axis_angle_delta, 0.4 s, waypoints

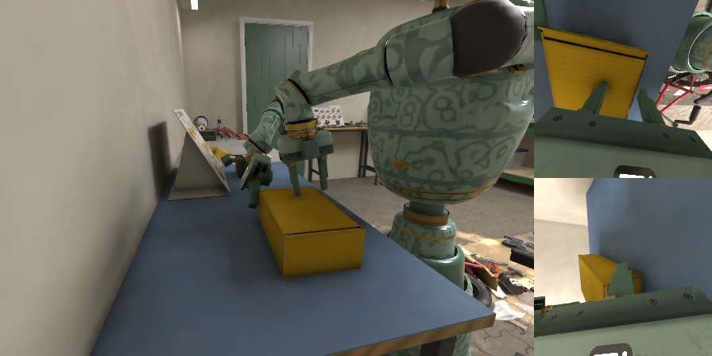R 564 -76 45, 39 75 -54, 13 -62 -77, 0. L 458 13 95, -17 4 -98, -95 25 18, 54. Base. Camera 793 490 278, -41 -87 -27, -90 43 -1

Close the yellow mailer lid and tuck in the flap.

right position: -0.2 -0.9 0.6; gripper: 0.0
left position: 0.0 0.1 0.1; rotation: 0.31 -0.92 -0.22 0.2; gripper: 5.4
base: 0.0 0.0 0.0
